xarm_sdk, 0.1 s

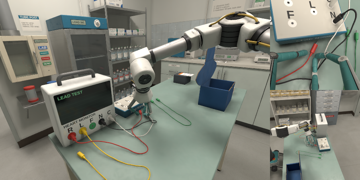R 691 -241 15, 31 -38 -87, -65 -76 10, 16, tips 0 -29 197, 6 3 199, -6 3 200. Base. Camera 291 231 387, 65 -67 -36, -73 -68 -4
arm.set_servo_cartesian([690.7, -240.6, 15.5, 173.7, -28.7, -37.4])
arm.set_gripper_position(76)
arm.move_thumb(0.0, -29.4, 196.5)
arm.move_index(6.0, 2.8, 199.3)
arm.move_middle(-6.0, 3.2, 199.7)
base.move(0.0, 0.0, 0.0)

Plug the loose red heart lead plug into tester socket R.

arm.set_servo_cartesian([702.5, -250.6, 10.9, 174.0, -28.5, -38.1])
arm.set_gripper_position(75)
arm.move_thumb(0.0, -29.9, 196.6)
arm.move_index(5.6, 3.0, 199.2)
arm.move_middle(-5.7, 3.2, 199.6)
base.move(0.0, -0.1, 0.0)
